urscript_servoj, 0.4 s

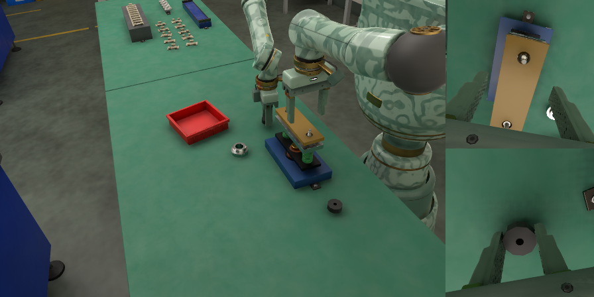R joints 93 44 -127 116 -130 66 -106, 369 -218 25, 0 0 -100, 22 97 1, 35. L joints 99 17 -100 111 -120 97 -27, 373 22 188, -1 1 -100, 100 -2 -1, 72. Torso joints 354. Base. Camera 774 669 687, -21 -75 -62, -94 33 -8
servoj([1.6187, 0.7730, -2.2176, 2.0201, -2.2752, 1.1489, -1.8475]) # right
rq_move(174) # right
servoj([1.7251, 0.3005, -1.7403, 1.9431, -2.0922, 1.6977, -0.4738]) # left
rq_move(87) # left
set_torso([0.354])
set_base([0.000, 0.000, 0.0000])

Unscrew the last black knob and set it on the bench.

servoj([1.5962, 0.7601, -2.2169, 1.9944, -2.2795, 1.1352, -1.8443]) # right
rq_move(197) # right
servoj([1.7203, 0.2799, -1.7375, 1.9251, -2.0939, 1.6937, -0.4688]) # left
set_base([0.000, 0.000, -0.0001])
